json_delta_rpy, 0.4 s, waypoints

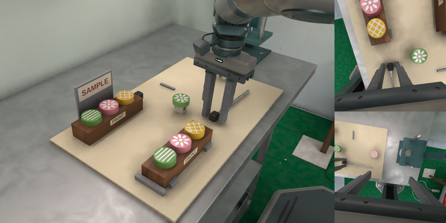R 436 72 244, 0 0 -100, 0 -100 0, 128. L 411 381 27, 0 4 -100, 100 -6 0, 36. Base. Camera 158 953 464, 46 -67 -58, -81 -59 4

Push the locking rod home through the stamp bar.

{"right": {"position": {"x": 0.1, "y": 0.0, "z": 0.0}}, "left": {"position": {"x": -0.1, "y": 0.3, "z": -2.6}, "grip": 0.07}, "base": {"forward": -0.1, "left": 0.0, "turn_left": 0.0}}
